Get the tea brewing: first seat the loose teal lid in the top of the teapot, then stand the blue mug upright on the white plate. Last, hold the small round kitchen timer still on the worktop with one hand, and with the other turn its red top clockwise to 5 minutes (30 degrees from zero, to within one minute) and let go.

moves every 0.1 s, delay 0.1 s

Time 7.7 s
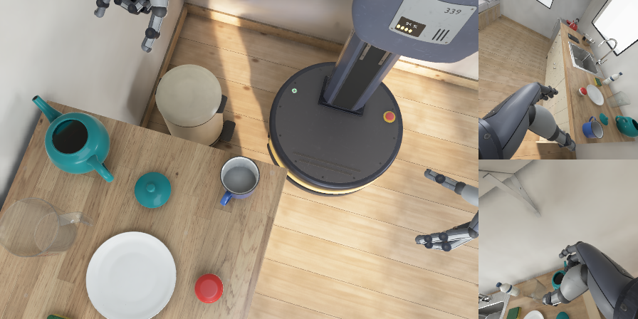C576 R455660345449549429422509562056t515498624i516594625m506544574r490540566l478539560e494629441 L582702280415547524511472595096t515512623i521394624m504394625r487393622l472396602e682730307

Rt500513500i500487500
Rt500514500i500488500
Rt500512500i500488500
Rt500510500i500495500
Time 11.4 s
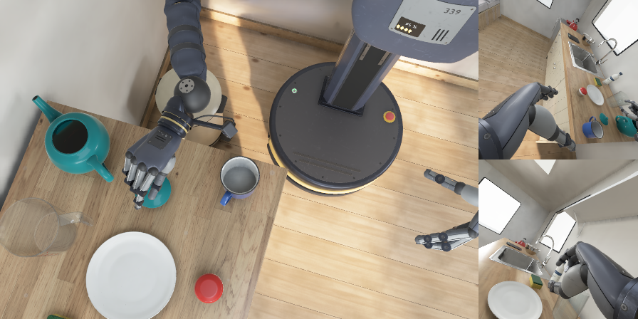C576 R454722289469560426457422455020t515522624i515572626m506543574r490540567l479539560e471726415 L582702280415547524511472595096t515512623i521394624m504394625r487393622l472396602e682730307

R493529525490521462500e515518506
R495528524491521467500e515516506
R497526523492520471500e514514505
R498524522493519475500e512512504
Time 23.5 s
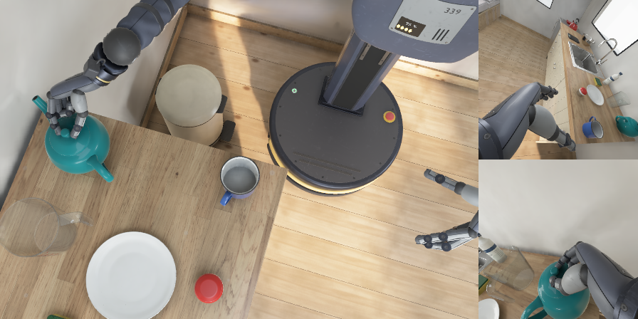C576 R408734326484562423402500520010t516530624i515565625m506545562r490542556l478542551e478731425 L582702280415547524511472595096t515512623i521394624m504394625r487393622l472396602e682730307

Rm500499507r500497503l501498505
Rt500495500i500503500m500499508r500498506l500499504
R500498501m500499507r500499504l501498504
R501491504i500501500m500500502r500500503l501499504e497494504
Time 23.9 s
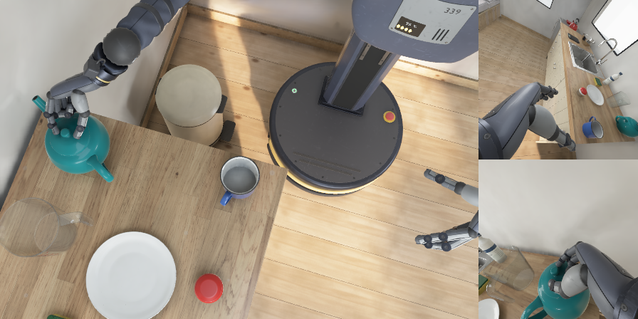C576 R408734326484562423402500520019t516524624i515570625m506544569r490540559l478540554e478731425 L582702281415547524511472595096t515512623i521394624m504394625r487393622l472396602e682730307

R504483507t500496500i500504500m500500502r500500502l501499504
R517478506500501500500t500488500i500512500m500500502r500500502
R532481503501502499500t500480500i500520500r500500502
R545492495501503500500t500475500i500524500m500500502r500500502l500500501e506507501
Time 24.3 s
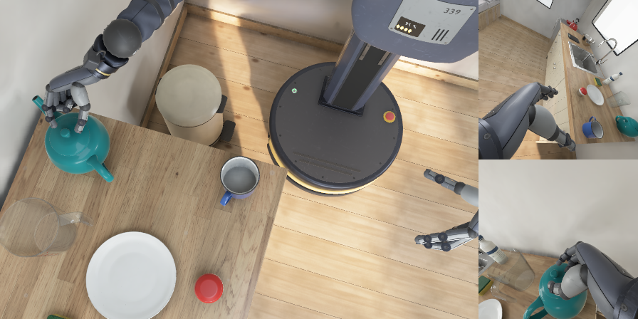C576 R411728328484561423402500520026t515518624i515576625m507543572r490540563l479539559e478730427 L582702281415547524511472595096t515512623i521394624m504394625r487393622l472396602e682730307

R552503489501503500500t500476498i500523498r500500502e507510498
R555509486500504500500t500485498e507512493
R555509485500504500500e505512489
R555510485500503499500e503511485
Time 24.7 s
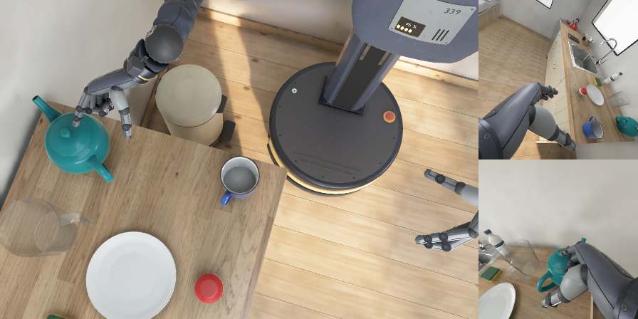C576 R431727325480562424403500525069t515490623i515605624m506543574r490540565l479539560e481734426 L582702280415547524511472595096t515512623i521394624m504394625r487393622l472396602e682730307

R555510485501503499500e502512480
R555509486501504500500e503513474
R555509485501504500500e505516468
R555510485501503499500e509519463
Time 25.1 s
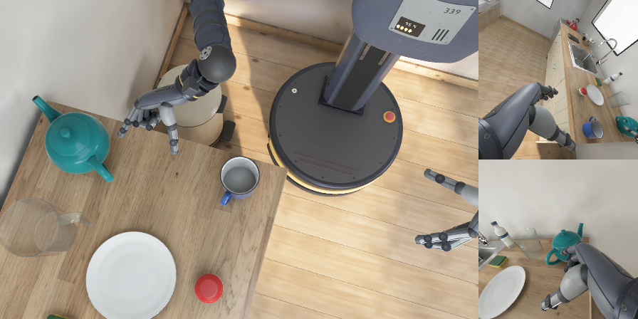C576 R455732319476563426405500531072t515488623i515606624m506543574r490540566l479539560e482739417 L582702281415547524511472595096t515512623i521394624m504394625r487393622l472396602e682730307

R555510485501503499500e515522459
R555510486501503499500
R555510486501503500500e539530458
R551509486501503500500e555534463
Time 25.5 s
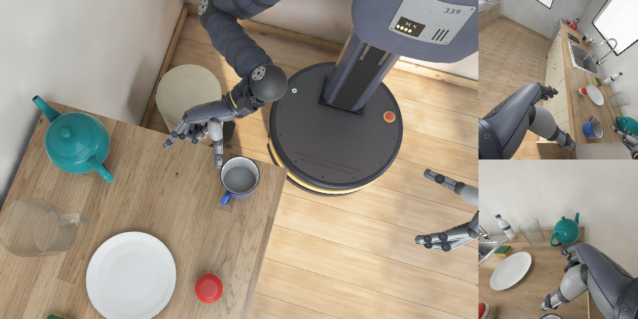C576 R478736313472564428407500536072t515488623i515606624m506543574r490540566l479539560e488748401 L582702280415547524511472595096t515512623i521394624m504394625r487393622l472396602e682730307

R547508487500503499500e561530471
R538506490500502499500e553521480
R528505493500502500500e541513488
R515503497e523507494
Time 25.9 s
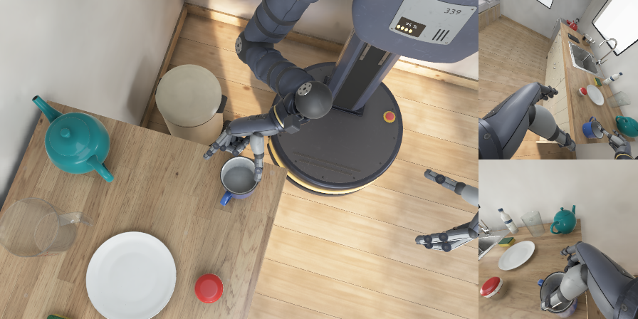C576 R497739308469564430409501541072t515488623i515606624m506543574r490540566l479539560e512760388 L582702280415547524511472595096t515512623i521394624m504394625r487393622l472396602e682730307

R505501499e508502499
hold
hold
hold
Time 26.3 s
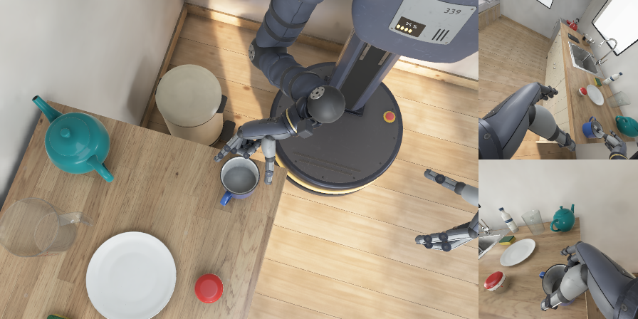C576 R501740307468564430409500542072t515488623i515606624m506543574r490540566l479539560e518762386 L582702280415547524511472595096t515512623i521394624m504394625r487393622l472396602e682730307

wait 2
Rm500500501
Ri502500500m499501513r499500504l500500502
Ri504500500m498512534r499500526l502496514
Ri505500500m498542546r497531552l499512540
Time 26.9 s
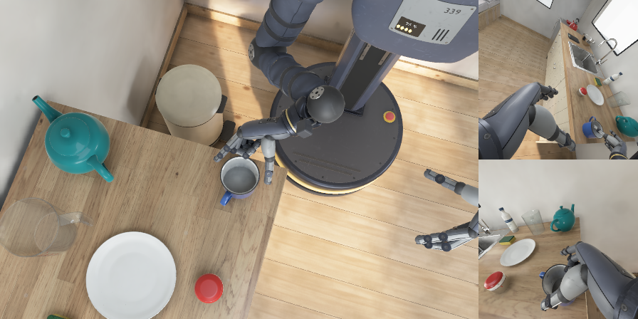C576 R501740307468564430409500541072t515488623i515606624m506543575r490540566l479539560e517762386 L582702280415547524511472595096t515512623i521394624m504394625r487393622l472396602e682730307

Rm499555535r498562549l494545545
Rm500547515r498562526l491566525
Rm500526502r500532505l494547505
Rr500514498l499525493
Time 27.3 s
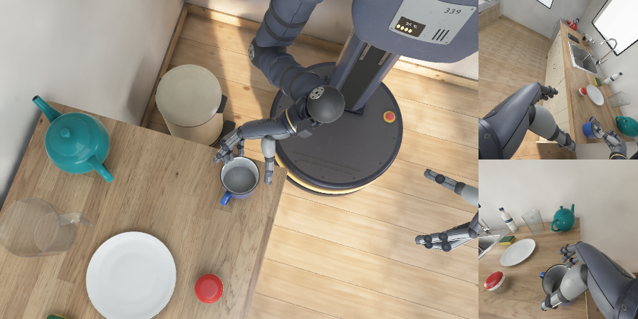C576 R501740307468564430409500541096t515488623i520606624m504595626r487593624l474579610e517762386 L582702280415547524511472595096t515512623i521394624m504394625r487393622l472396602e682730307

Rm500504500l500509496
hold
Rl500502499
hold
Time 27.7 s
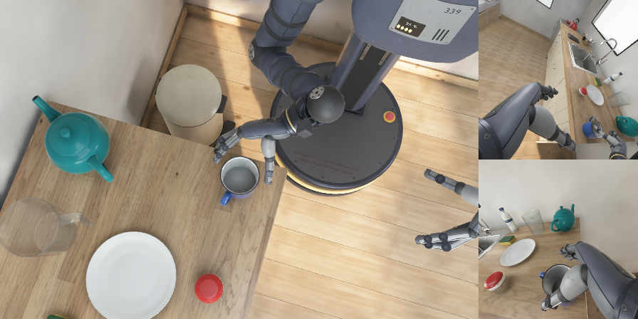C576 R501740307468564430409500541096t515488623i520606624m504606625r487606622l472604603e517762386 L582702280415547524511472595096t515512623i521394624m504394625r487393622l472396602e682730307

hold
R500507500e509503507
R500515500e516506514
R499522500e513505519
R499525500
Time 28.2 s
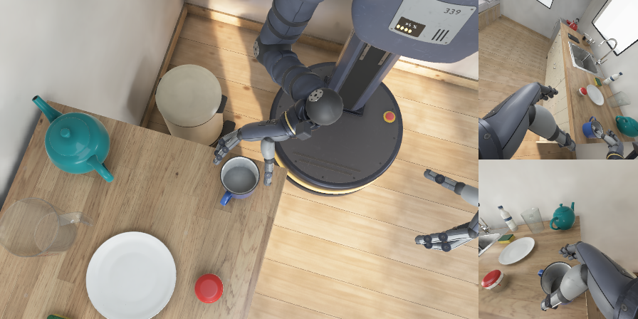C576 R501744307469564430409500541096t515488623i521606624m504606625r487606622l472605602e521763389 L582702280415547524511472595096t515512623i521394624m504394625r487393622l472396602e682730307

R498523498
R498518497
R499509498
hold
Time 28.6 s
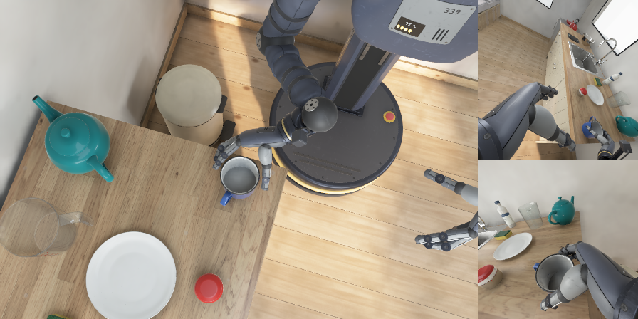C576 R501752306468564430409500541096t515488623i521606624m504606625r487606622l472605602e523763395 L582702281415547524511472595096t515512623i521394624m504394625r487393622l472396602e682730307

hold
Rt500514502i500486502m500492500r500492500l500494503
Rt500517502i500483502m500488500r500488500l500491505
R500500500t500515501i501485501m500489500r500489500
Rt500501500i501503500m500488500r500489500l501494503
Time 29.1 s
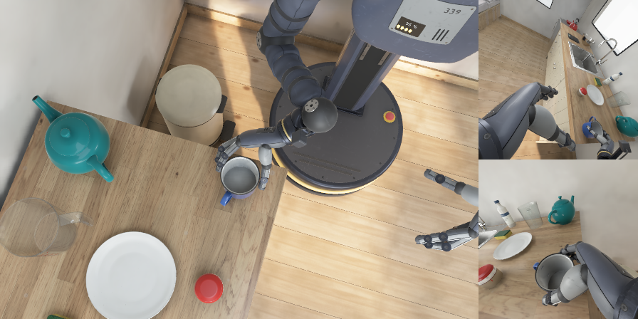C576 R501753306468564430409500541083t515499625i520594626m504599625r487599622l472599605e523763396 L582702281415547524511472595096t515512623i521394624m504394625r487393622l472396602e682730307

R500500500t500501500i500499500m500498500r500494500l501494503
Rt500512501i499493501
Rt501526500i499486501m500498500
Rt501533498i500484500m500494499r500499500
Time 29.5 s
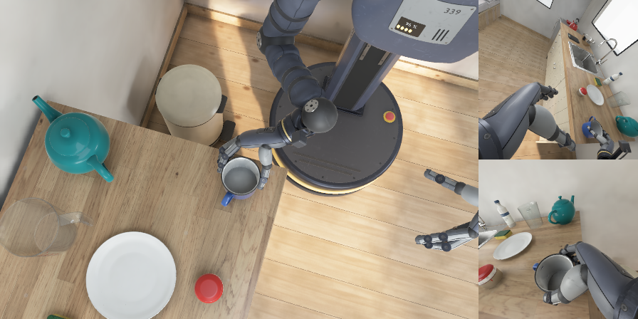C576 R501753306468564430409500541078t515500624i521593625m504593626r487590622l473591608e523763396 L582702280415547524511472595096t515512623i521394624m504394625r487393622l472396602e682730307

Rt501530498i500483500r500495500
Ri500482500m500492499
Rm500492500
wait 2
R500491500500498500500
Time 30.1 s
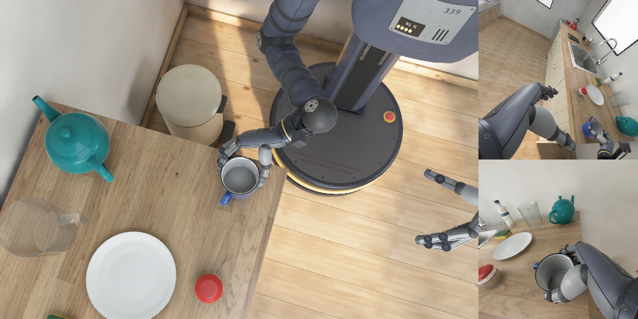C576 R501753306468564430409500541075t516503625i521593625m504593625r487590622l473590609e523763396 L582702280415547524511472595096t515512623i521394624m504394625r487393622l472396602e682730307

R499482500500496500500
R494470496500494500500
R488464491500491500500e492497479
R477470481500490500500e490496478
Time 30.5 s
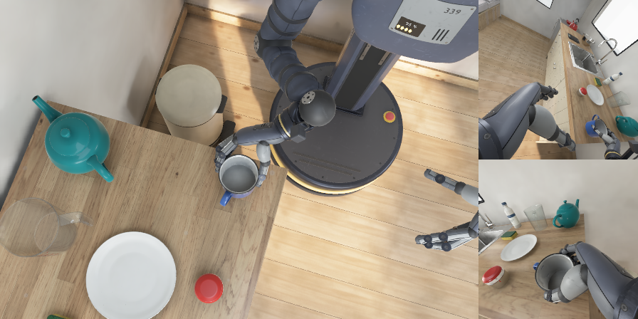C576 R499744305473564428406500535075t515503625i521593625m504593625r487590622l473590609e521763393 L582702281415547524511472595096t515512623i521394624m504394625r487393622l472396602e682730307

R467482472500489500500
R461492467500490501500
R459497466500490501500
R459499465500491500500e473488488
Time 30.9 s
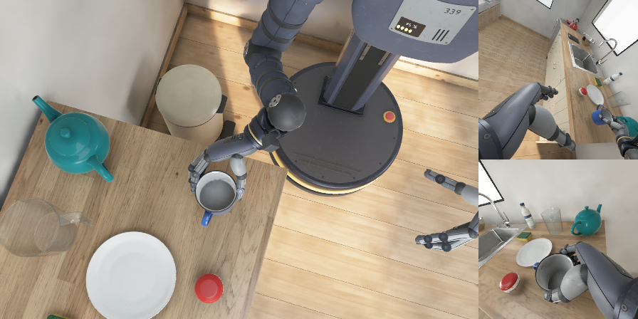C576 R486737293485565425402500520075t515503625i521593625m504593625r487590622l473590609e514760384 L582702280415547524511472595096t515512623i521394624m504394625r487393622l472396602e682730307

R460499465499491500500e472486488
R460500465499491500500e473485487
R459500466500491500500
R459500466500491500500
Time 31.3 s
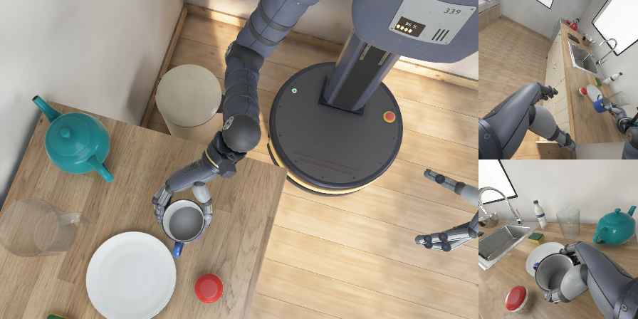C576 R469737277495565424400500506075t515503625i521593625m504593625r487590622l473590609e503755379 L582702280415547524511472595096t515512623i521394624m504394625r487393622l472396602e682730307

R459500465500491500500
R459501465499491500500
R459504466499491501500
R463511469500491501500e480478485
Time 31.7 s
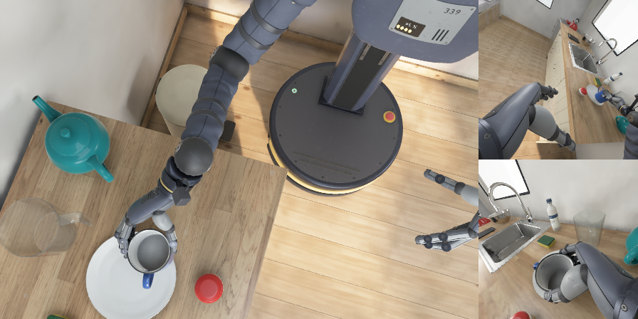C576 R452737262506564424400501492075t515503625i521593625m504593625r487590622l473590609e494747371 L582702280415547524511472595096t515512623i521394624m504394625r487393622l472396602e682730307

R468517473500491500500
R476519481500493500500
R486517489500496500500
R494510495
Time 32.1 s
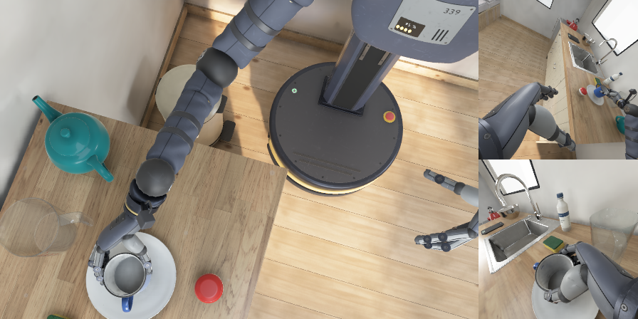C576 R441743252515564425402500480075t515503625i521593625m504593625r487590622l473590609e487739365 L582702280415547524511472595096t515512623i521394624m504394625r487393622l472396602e682730307

R498503499
hold
Rt500529498r501495500
R500501501
R500504500
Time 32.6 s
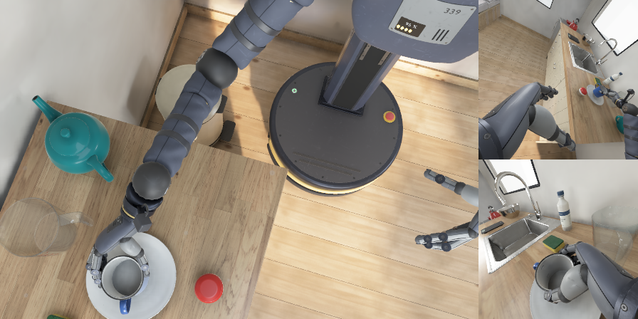C576 R440745252515564425402500480075t515503625i521593625m504593625r487590622l473590609e487738364 L582702280415547524511472595096t515512623i521394624m504394625r487393622l472396602e682730307

R500507500
R500510500
R500511500
R500511500
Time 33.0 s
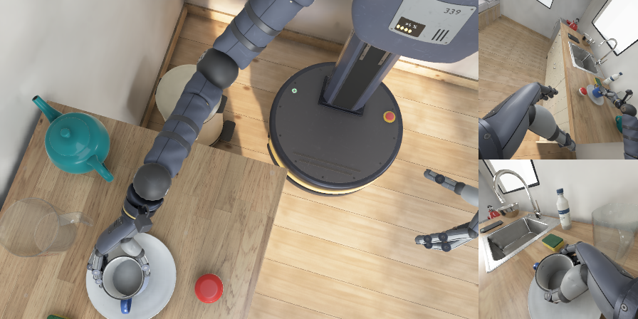C576 R440748251515565425402500480075t515503625i521593625m504593625r488590622l473590609e488739364 L582702280415547524511472595096t515512623i521394624m504394625r487393622l472396602e682730307

R500510501t500522499i499487501m500494500r500496500
Rt500507500i500495500m500498500r500499500
Rt500499500i500501500m500501500r500501500l500501500
R500502500t499498500i500502500m500502500r500503500l500502499
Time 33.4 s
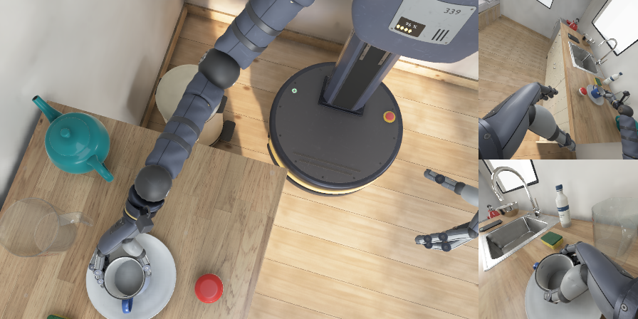C576 R439751252515564425402500480076t516502625i521593625m504593625r487590622l473590609e488740364 L582702281415547524511472595096t515512623i521394624m504394625r487393622l472396602e682730307

Rt499498500i500503500m500504500r500504500l500503499
Rt499497500i500504500m500505500r500505500l500504498
Rt500489499i500510499m500511500r500514500l499513494
Rt500489499
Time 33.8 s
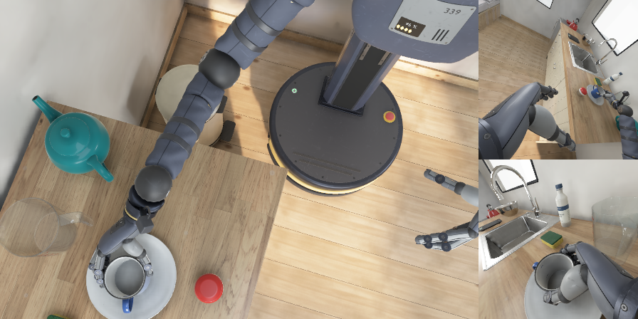C576 R439752252515565425402500480083t515499624i521597625m504597625r487594622l473592608e488740364 L582702280415547524511472595096t515512623i521394624m504394625r487393622l472396602e682730307

Rl499509495
Rl500504498
Rr500501500
hold
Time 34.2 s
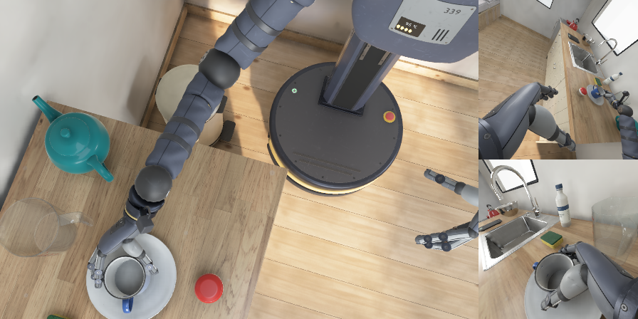C576 R439752252515564425402500480096t515488623i521606624m504606625r487606622l472603603e488740364 L582702280415547524511472595096t515512623i521394624m504394625r487393622l472396602e682730307

hold
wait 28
R500491502 L491501496499500500500
R500480504500499500500 L482502492498500500500
R500468506500497501500 L475503489498500500500
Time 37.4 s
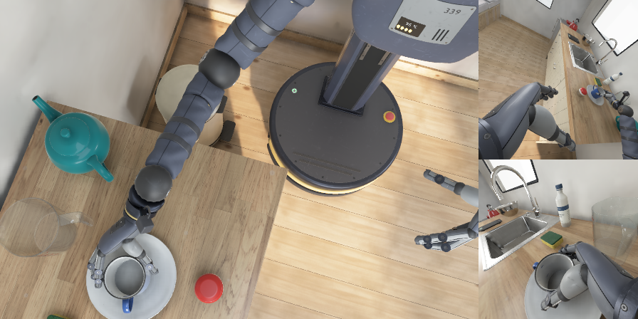C576 R440751252515565425402500480096t515488623i521606624m504606625r487607622l472604602e488740365 L581702280415547523511473596096t515512623i521394624m504394625r487393622l472396602e681730306

R503463507500495501500 L471504488497500500500
R510468503501489501500 L466505485497501499500
R517478498502484502500 L462505483496501499500
R519486494502481503500 L459506481496500500500
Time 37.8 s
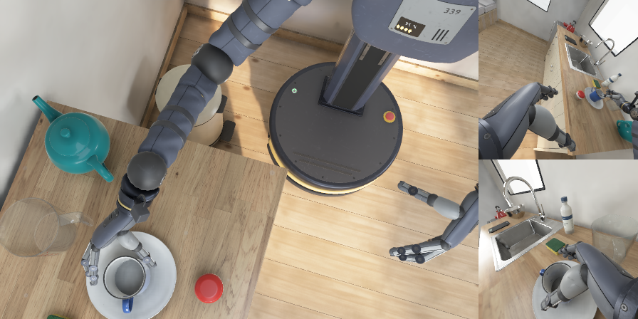C576 R442737254521565427404499472096t515488623i521606624m504606625r487607622l472604602e484736366 L569704275416549523512476596096t515512623i521394624m504394625r487393622l472396602e670731302

R520491493502480503500 L457506481496500500500
R520491493502480502500 L457506481495500500500
R520491494502480502500 L458506481495500500500
R521492493502480502500 L458506481496500500500
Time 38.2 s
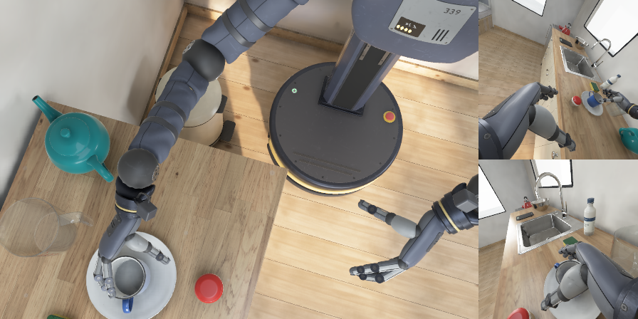C576 R451732252537568437416497446096t515488623i521606624m504606625r487607622l472604602e480731365 L551706266416550520513482598096t515512623i521394624m504394625r487393622l472396602e655730298

R521495493503480503500 L458505480496500500500
R519497493503481503500 L457506480496500500500e471485492
R518499493502481503500 L457506481495500500500e475480490
R518502493502480502500 L458505481495500500500e471482493
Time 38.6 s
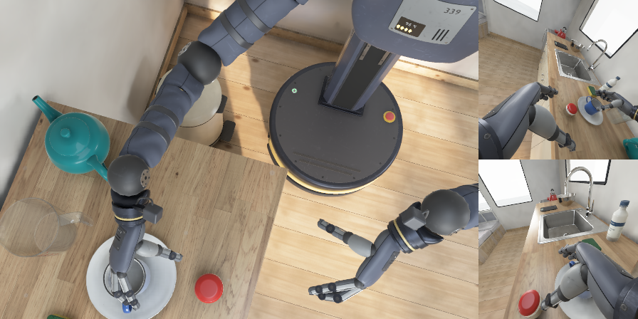C576 R460730249551572453435497424096t515488623i521606624m504606625r487607622l472604602e478726360 L532709258417552518514488598096t515512623i521394624m504394625r487393622l472396602e641726295

R518505494502480502500 L459506480496500500500e466486498
R517507494502481503500 L458506480496500500500e463486501
R516510494502481503500 L459505482496499500500e463485502
R515513494502480503500 L464504484496499500500e468483502
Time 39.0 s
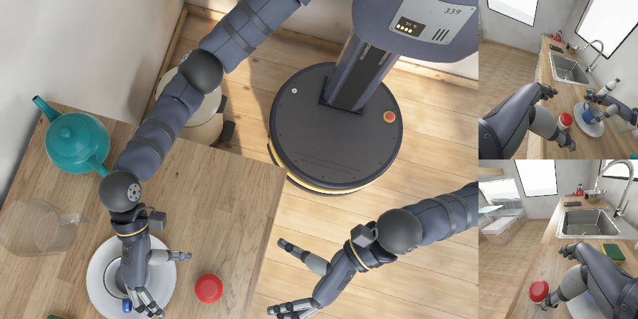C576 R468732247559575471459497409096t515488623i521606624m504606625r487607622l472604602e480721353 L514712250417554516515494599096t515512623i521394624m504394625r487393622l472396602e627719293

R514515494502481503500 L470504486497500500500e476478499
R512514495502484502500 L475503488498500500500e480476498
R510512496502487502500 L481502490498499500500e484478498
R506507498501492502500 L489501494e491486499
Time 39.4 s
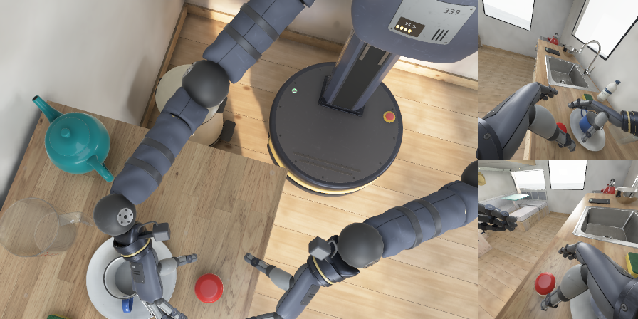C576 R473738245562578490485499401096t515488623i521606624m504606625r487607622l472604602e483713343 L501714244417555514515499599096t515512623i521394624m504394625r487393622l472396602e615710293

hold
L500500500
R500499501500500500500
hold
